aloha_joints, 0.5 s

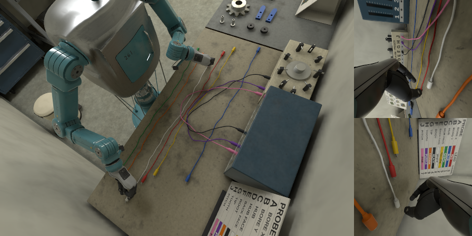R joints -12 37 17 122 0 -67 -7, 398 -534 55, 5 -70 -71, 100 3 4, 10, tips 15 29 124, 15 65 126, 6 43 74. L joints 19 19 -49 126 -40 -115 14, 387 225 55, 3 71 -71, -100 0 -4, 11, tips 15 -28 124, 15 -65 125, 6 -43 74. Torso joints 333. Base. Camera 660 -356 821, -30 26 -92, 85 51 -13
[0.326, 0.330, -0.861, 2.207, -0.692, -2.005, 0.249, 0.11, 0.015, -0.028, 0.124, 0.015, -0.065, 0.125, 0.006, -0.043, 0.074, -0.210, 0.640, 0.294, 2.134, -0.007, -1.177, -0.127, 0.11, 0.015, 0.029, 0.124, 0.015, 0.065, 0.126, 0.006, 0.043, 0.074, 0.333, 0.000, 0.000, 0.000]

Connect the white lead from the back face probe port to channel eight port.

[0.313, 0.314, -0.857, 2.188, -0.720, -1.995, 0.256, 0.12, 0.015, -0.028, 0.124, 0.015, -0.066, 0.125, 0.006, -0.044, 0.074, -0.203, 0.634, 0.295, 2.112, -0.020, -1.173, -0.118, 0.10, 0.015, 0.029, 0.124, 0.015, 0.065, 0.125, 0.006, 0.043, 0.074, 0.333, 0.000, 0.000, 0.000]
